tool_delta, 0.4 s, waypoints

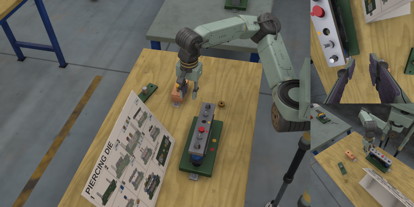R 58 865 850, 0 100 -1, -88 0 47, 32. Base. Camera 1048, -6 73 68, 100 8 0

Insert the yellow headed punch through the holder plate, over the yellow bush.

R388600560499499500510 B500500500
